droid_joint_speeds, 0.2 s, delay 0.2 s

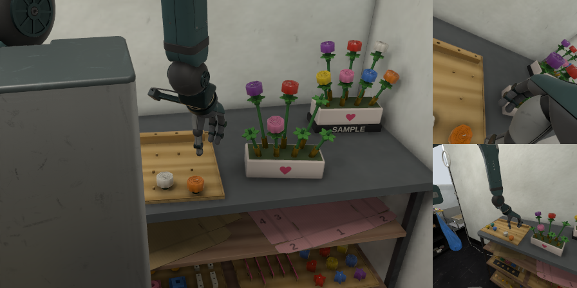R joints 42 59 117 -31 2, 427 -313 141, -1 4 -100, 72 -70 -3, 50, tips 15 14 124, 24 80 126, 6 80 125. Torso joints 936. Base. Camera -433 -96 669, 83 -23 -51, -26 -97 2

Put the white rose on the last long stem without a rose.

[-0.37, 0.34, -0.12, -0.24, -0.09, 0.48, 0.000, 0.000, 0.000, 0.000, 0.000, 0.000, 0.000, 0.000, 0.000, 0.000, 0.000, 0.000, 0.00]
